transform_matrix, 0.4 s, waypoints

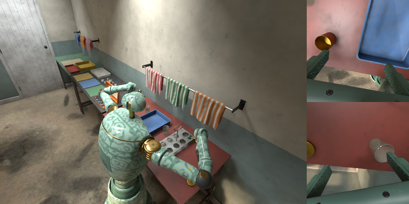R 444 -372 152, 19 -6 -98, 88 46 14, 110. L 322 351 226, 0 0 -100, 0 -100 0, 110. Base. Camera -307 -724 1084, 53 64 -55, 78 -63 2
right matrix: -0.439 0.879 0.186 0.444 0.887 0.457 -0.064 -0.372 -0.141 0.137 -0.980 0.152; gripper: 0.110
left matrix: 1.000 0.001 -0.001 0.322 0.001 -1.000 0.000 0.351 -0.001 0.000 -1.000 0.226; gripper: 0.110
base: 0.000 0.000 0.000

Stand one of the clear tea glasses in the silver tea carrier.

right matrix: -0.098 0.939 0.330 0.453 0.994 0.079 0.070 -0.385 0.040 0.335 -0.941 0.148
left matrix: 1.000 0.001 0.000 0.322 0.001 -1.000 0.000 0.352 0.000 0.000 -1.000 0.226
